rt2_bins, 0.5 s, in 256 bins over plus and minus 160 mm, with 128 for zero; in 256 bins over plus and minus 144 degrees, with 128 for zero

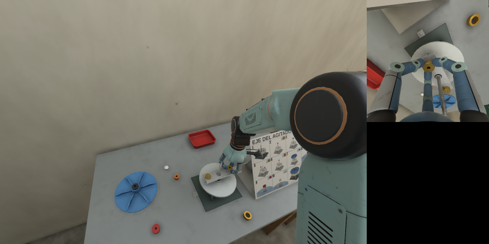R 433 -65 142, 1 0 -100, -69 73 -1, 19, tips 0 -16 146, 16 9 145, -15 9 146. Base. Camera 58 200 721, 79 -9 -61, -12 -99 0

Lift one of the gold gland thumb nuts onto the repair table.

0 128 128 130 128 128 128 248 128 128 128 128 128 128 128 128 128 128 128 128
